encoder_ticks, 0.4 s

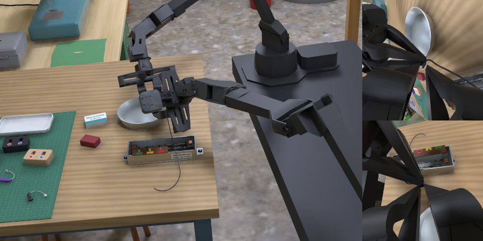R joints 27 25 82 41 64 98, 464 -129 75, -6 63 -77, 100 7 -2, 7. L joints 57 42 57 -16 30 88, 462 -104 85, 54 -59 -61, -10 67 -74, 11. Camera 474 1187 899, -5 -83 -55, -99 12 -9
2357,2329,2977,2514,2772,3161,7,2700,2521,2701,1867,2386,3048,11

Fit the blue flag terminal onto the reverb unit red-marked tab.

2357,2329,2977,2514,2772,3162,0,2699,2522,2699,1867,2386,3047,0
